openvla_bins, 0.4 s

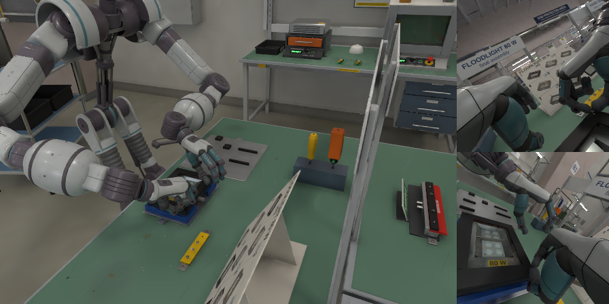R -141 183 1052, 28 73 62, 84 -50 21, 0, tips 24 49 133, 27 72 135, 9 56 81. L -55 88 1101, 43 90 7, -56 20 80, 52, tips 21 -22 153, 33 -94 155, 9 -94 154. Base. Camera 1550, -3 -86 -51

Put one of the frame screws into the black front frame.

128 128 128 128 128 128 9 128 122 128 127 132 128 128 127 134 128 128 128 128 128 128 112 128 128 128 128 128 128 128 128 128 128 128 128
